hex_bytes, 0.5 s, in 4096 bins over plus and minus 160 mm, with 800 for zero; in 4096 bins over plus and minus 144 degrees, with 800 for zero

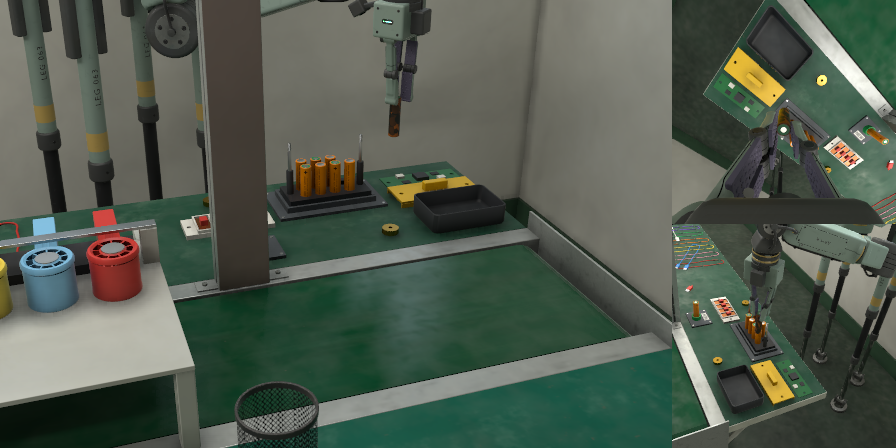R 99 431 1336, -1 100 0, -49 0 -87, 16. Camera 633, 0 45 89, 100 -1 0

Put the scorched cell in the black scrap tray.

CDB7A4A7A7FE803830EBC
